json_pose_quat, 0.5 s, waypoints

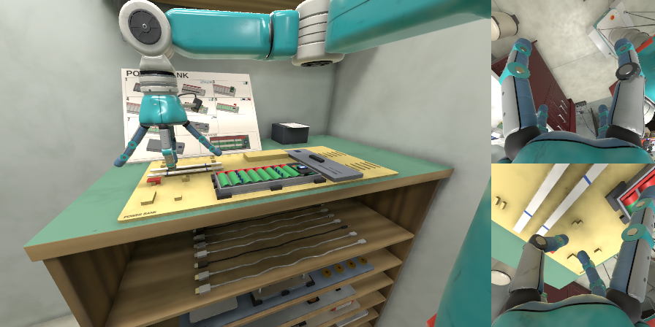R 491 -165 57, 0 -1 -100, -91 41 0, 22, tips 0 -18 123, 94 0 111, 0 18 123, -92 0 112. L 387 290 431, 0 0 -100, 0 -100 0, 126, tips 0 73 123, 73 0 123, 0 -73 123, -73 0 123. Base. Head -41 21. Camera 148 -61 175, 70 -62 -35, -66 -75 0
{"right": {"position": [0.491, -0.165, 0.057], "rotation": [0.004, 0.543, -0.840, 0.003], "gripper": 0.022, "thumb": [0.000, -0.018, 0.123], "index": [0.094, 0.000, 0.111], "middle": [0.000, 0.018, 0.123], "ring": [-0.092, 0.000, 0.112]}, "left": {"position": [0.387, 0.290, 0.431], "rotation": [0.000, 1.000, 0.000, -0.001], "gripper": 0.126, "thumb": [0.000, 0.073, 0.123], "index": [0.073, 0.000, 0.123], "middle": [0.000, -0.073, 0.123], "ring": [-0.073, 0.000, 0.123]}, "base": [0.000, 0.000, 0.000], "head": [-0.721, 0.360]}

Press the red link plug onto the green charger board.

{"right": {"position": [0.518, -0.131, 0.051], "rotation": [0.001, 0.542, -0.840, 0.002], "index": [0.097, 0.000, 0.107], "ring": [-0.096, 0.000, 0.109]}, "head": [-0.723, 0.360]}
